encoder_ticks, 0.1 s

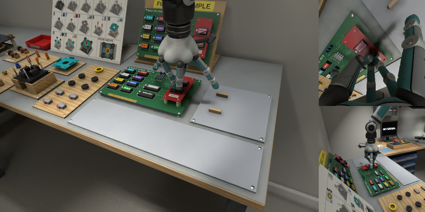R joints -9 52 89 3 39 173, 637 106 60, -1 4 -100, -97 -24 0, 0, tips 0 -7 147, 103 -34 137, 6 3 149, -6 3 150, -103 -33 138. Torso joints 807. Camera 269 -257 406, 48 60 -64, 74 -67 -7
1940,2641,3063,2086,2487,4013,0,0,-7,147,103,-34,137,6,3,149,-6,3,150,-103,-33,138,807

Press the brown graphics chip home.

1940,2642,3063,2085,2487,4007,0,0,-2,145,102,-33,138,2,1,146,-1,-1,147,-107,-34,135,806
